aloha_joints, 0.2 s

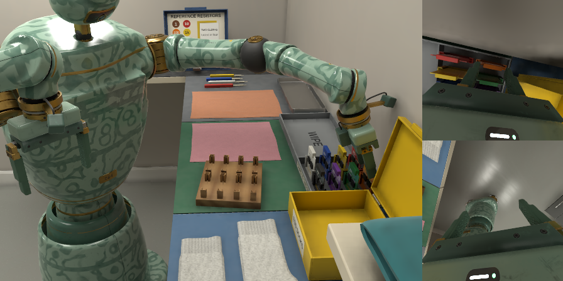R joints 143 62 -100 126 -105 121 -156, 417 -257 185, 0 0 -100, -2 -100 0, 110. L joints 115 22 -104 41 113 -94 93, 759 317 77, 25 24 -94, 69 -72 0, 54. Torso joints 168. Base. Camera 1088 -557 595, -61 65 -46, 73 68 -2
[2.000, 0.378, -1.809, 0.714, 1.975, -1.648, 1.615, 0.49, 2.494, 1.074, -1.743, 2.191, -1.831, 2.106, -2.722, 1.00, 0.168, 0.000, 0.000, 0.000]

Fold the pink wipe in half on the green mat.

[2.015, 0.383, -1.805, 0.726, 1.984, -1.669, 1.626, 0.49, 2.474, 1.064, -1.727, 2.206, -1.828, 2.094, -2.602, 0.64, 0.168, 0.000, 0.000, 0.000]
